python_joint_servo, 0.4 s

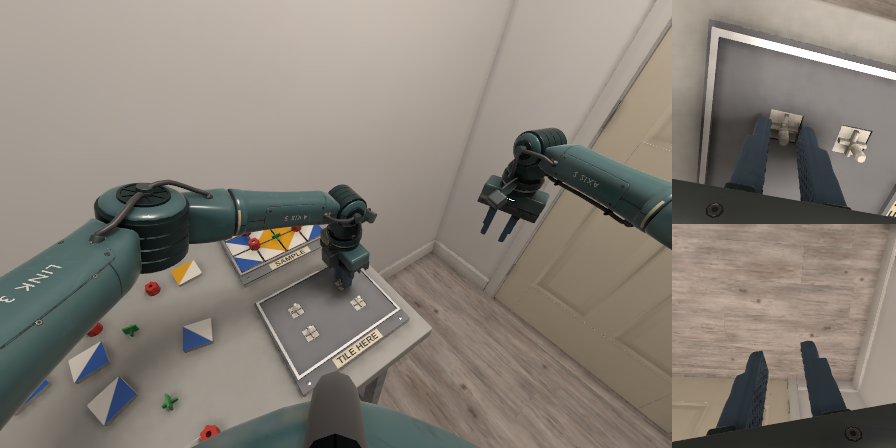R joints 74 42 -77 59 -101 86 -125, 579 -358 119, 1 0 -100, 63 78 1, 28. L joints 79 1 -106 58 -91 71 4, 514 -16 38, -1 0 -100, -82 -57 1, 22. Torso joints 487. Base. Head 0 42. Camera 113 0 571, 74 0 -67, 0 -100 0
right.servo_j([1.296, 0.735, -1.336, 1.033, -1.768, 1.501, -2.182])
right.gripper.move(0.028)
left.servo_j([1.375, 0.018, -1.847, 1.020, -1.590, 1.240, 0.067])
left.gripper.move(0.022)
torso.move(0.487)
base.move(0.000, 0.000, 0.000)
head.move(-0.002, 0.741)

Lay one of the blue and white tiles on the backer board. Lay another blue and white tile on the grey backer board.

right.servo_j([1.296, 0.735, -1.336, 1.034, -1.768, 1.501, -2.181])
left.servo_j([1.464, 0.081, -1.812, 1.140, -1.559, 1.306, 0.115])
left.gripper.move(0.028)
head.move(-0.003, 0.740)
